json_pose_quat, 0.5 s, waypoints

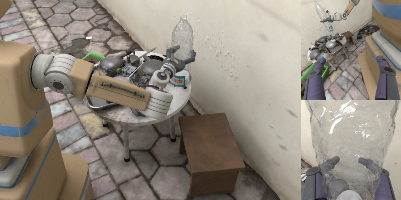R 566 -614 234, 94 -35 0, -35 -94 0, 48, tips 0 -37 145, 0 27 144. L 285 108 246, -2 -89 -45, -98 12 -19, 126, tips 0 75 146, 0 -74 147. Camera -688 -665 1112, 72 12 -68, 15 -99 -1
{"right": {"position": [0.566, -0.614, 0.234], "rotation": [0.127, 0.697, -0.126, 0.695], "gripper": 0.048, "thumb": [0.000, -0.037, 0.145], "index": [0.000, 0.027, 0.144]}, "left": {"position": [0.285, 0.108, 0.246], "rotation": [0.335, 0.527, -0.669, 0.402], "gripper": 0.126, "thumb": [0.000, 0.075, 0.146], "index": [0.000, -0.074, 0.147]}}

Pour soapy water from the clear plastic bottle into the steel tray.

{"right": {"position": [0.546, -0.609, 0.229], "rotation": [0.166, 0.704, -0.092, 0.685], "gripper": 0.033, "thumb": [0.000, -0.028, 0.144], "index": [0.000, 0.015, 0.142]}}
